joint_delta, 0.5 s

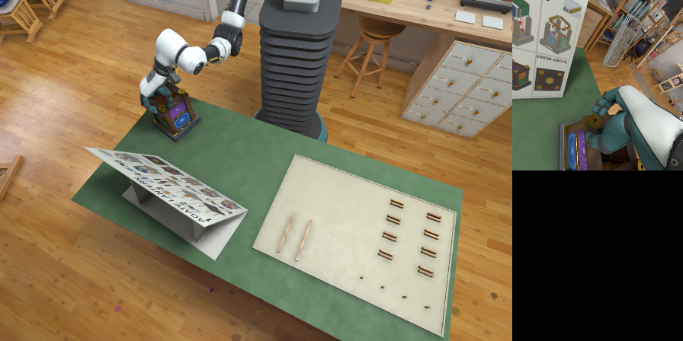R joints 43 10 79 -21 -96 45, 583 -392 169, -1 0 -100, 54 -84 0, 38, tips 15 20 124, 23 73 125, 6 73 125, -10 40 63, -22 39 57. Torso joints 352. Base. Camera 1091 93 823, -45 -14 -88, -23 97 -4

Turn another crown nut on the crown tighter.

R523515546532456444497t500502500i500499500m500499500r500500503l501500502 B500500500
